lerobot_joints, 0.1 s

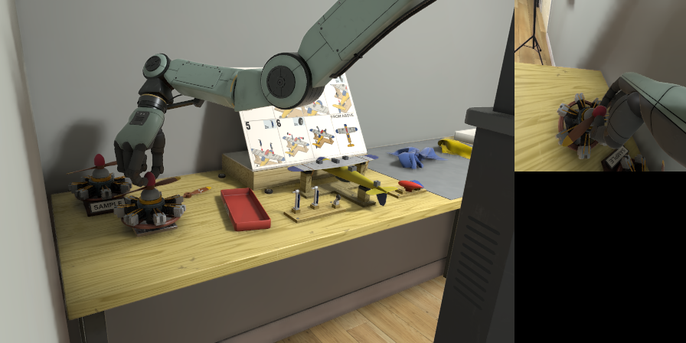R joints -44 40 56 37 -104 -99, 420 483 900, -1 0 -100, -86 51 1, 8, tips 22 36 128, 24 75 130, 8 51 85, -13 48 75. Torso joints 706. Camera -414 446 1196, 92 -23 -31, -24 -97 2
{"j1.pos": -43.7, "j2.pos": 39.8, "j3.pos": 55.9, "j4.pos": 37.2, "j5.pos": -104.1, "j6.pos": -98.7, "grip.pos": 7, "thumb_x.pos": 22.1, "thumb_y.pos": 35.8, "thumb_z.pos": 128.3, "index_x.pos": 23.7, "index_y.pos": 75.3, "index_z.pos": 129.7, "middle_x.pos": 8.3, "middle_y.pos": 51.5, "middle_z.pos": 85.1, "ring_x.pos": -13.4, "ring_y.pos": 48.3, "ring_z.pos": 75.5, "t1.pos": 705.8}

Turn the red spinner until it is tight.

{"j1.pos": -42.4, "j2.pos": 32.6, "j3.pos": 68.6, "j4.pos": 38.3, "j5.pos": -98.0, "j6.pos": -82.0, "grip.pos": 0, "thumb_x.pos": 23.1, "thumb_y.pos": 43.4, "thumb_z.pos": 125.3, "index_x.pos": 24.7, "index_y.pos": 68.3, "index_z.pos": 127.7, "middle_x.pos": 8.3, "middle_y.pos": 51.5, "middle_z.pos": 81.1, "ring_x.pos": -13.4, "ring_y.pos": 48.3, "ring_z.pos": 73.2, "t1.pos": 705.9}
